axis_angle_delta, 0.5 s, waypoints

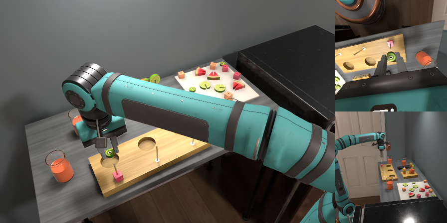R 402 377 1039, -1 0 -100, -21 98 0, 25. Base. Camera -83 330 1625, 69 -18 -70, -29 -96 -5

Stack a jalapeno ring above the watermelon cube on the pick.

position: -0.6 -0.1 -4.0; gripper: 2.1
base: 0.0 0.0 0.0
